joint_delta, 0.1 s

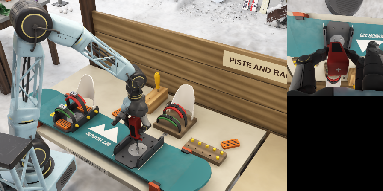R joints 32 11 -10 129 6 43 -120, 415 -292 219, 0 5 -100, 28 96 5, 34, tips 0 -28 174, 30 106 172, 0 30 178, -30 95 176. Torso joints 545. Base. Camera -652 -810 1239, 75 33 -58, 36 -93 -6

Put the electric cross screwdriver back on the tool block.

R501504499498501499503485t500535484i500502499m500444468r500500500 B500500500
